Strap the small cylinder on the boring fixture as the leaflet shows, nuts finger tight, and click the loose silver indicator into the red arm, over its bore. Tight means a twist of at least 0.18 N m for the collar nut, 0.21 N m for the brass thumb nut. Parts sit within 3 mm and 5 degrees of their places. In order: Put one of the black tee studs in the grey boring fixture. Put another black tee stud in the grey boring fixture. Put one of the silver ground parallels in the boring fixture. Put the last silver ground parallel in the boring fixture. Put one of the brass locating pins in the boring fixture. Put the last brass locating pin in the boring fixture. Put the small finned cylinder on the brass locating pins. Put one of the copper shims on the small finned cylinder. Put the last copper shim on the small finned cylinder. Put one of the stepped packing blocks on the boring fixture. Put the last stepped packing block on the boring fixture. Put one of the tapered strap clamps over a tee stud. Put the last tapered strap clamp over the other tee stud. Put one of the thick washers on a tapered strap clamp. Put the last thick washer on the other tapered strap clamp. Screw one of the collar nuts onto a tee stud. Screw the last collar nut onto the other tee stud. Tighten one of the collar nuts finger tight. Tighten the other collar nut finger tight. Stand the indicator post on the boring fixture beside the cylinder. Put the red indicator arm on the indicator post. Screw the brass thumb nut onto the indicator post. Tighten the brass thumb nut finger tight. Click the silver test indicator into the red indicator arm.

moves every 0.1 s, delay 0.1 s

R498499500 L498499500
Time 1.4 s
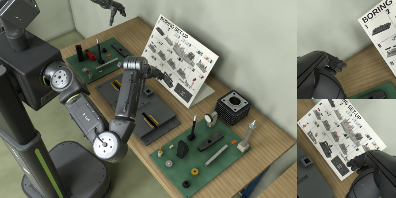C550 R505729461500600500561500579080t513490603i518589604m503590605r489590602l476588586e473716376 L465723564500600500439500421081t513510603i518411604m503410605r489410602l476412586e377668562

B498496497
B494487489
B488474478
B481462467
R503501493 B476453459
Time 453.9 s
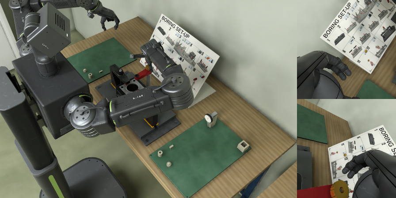C550 R505743502500600500504500600044t494511602i520568605m505568605r492534555l482533550e528684409 L457729555500600500405500470039t513487605i520435605m506435606r492466555l482468550e360697548

Rt514500502
Rt517499503
hold
R500500498t512502501
R498500500t510503501
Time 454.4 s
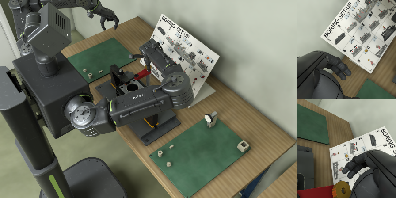C550 R504742502500600500504500600046t510509604i520568605m505568605r492534555l482533550e528684409 L456729556500600500405500470039t513487605i520435605m506435606r492466555l482468550e360697548

R493498502t508504500
R490497505
R490497508
R493498511t500503500
R498499513t498502500
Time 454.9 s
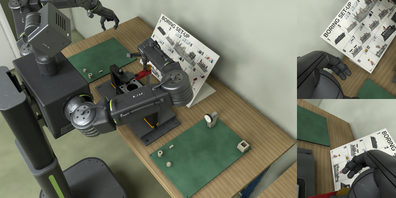C550 R501742504500600500504500600043t518512604i520568605m505568605r492534555l482533550e527683412 L456729556500600500405500470039t513487605i520435605m506435606r492466555l482468550e359697548

R503499512t497501500
R509499510t496499500
R512500505t495499500
R515500500t494500500
R516501495t492500500
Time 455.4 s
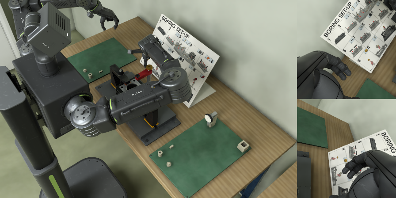C550 R503741508500600500504500600043t520512605i520568605m505568605r492534555l482533550e527684415 L455729556500600500405500470039t513487605i520435605m506435606r492466555l482468550e360697548

R515501489t489499500
R512501485
R508501482t482493500e503498486
R503502481t480489500
R498502483t477483500
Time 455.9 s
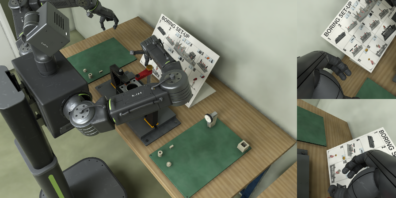C550 R504741506500600500504500600029t526526603i520568605m505568605r492534555l482533550e528684411 L455729556500600500405500470039t513487605i520435605m506435606r492466555l482468550e360697548

R494502486t475478500
R492502491t473475499
R491502499t473480497
R490500507t482493496
R490500513t506505501
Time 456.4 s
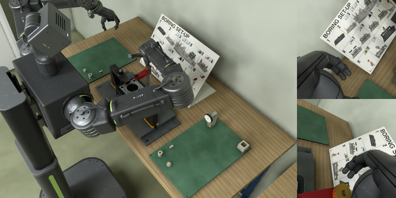C550 R502742503500600500504500600055t497500601i520568605m505568605r492534555l482533550e528683411 L457729555500600500405500470039t513487605i520435605m506435606r492466555l482468550e360697548

R495499514t515510503
R502499512t516511503
R508499510t515516502
R513501508t508517500
R515501503t503518499
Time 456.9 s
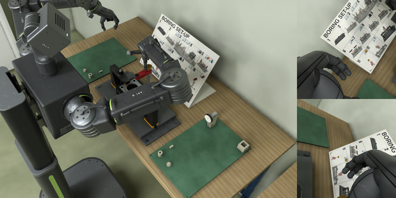C550 R502742508500600500504500600052t520503604i520568605m505568605r492534555l482533550e527684415 L456729556500600500405500470039t513487605i520435605m506435606r492466555l482468550e360697548

R516501497t497517499
R514500490t495512499e502499490
R510500485t493505500
R505500482t491498501
R499500482t489491502
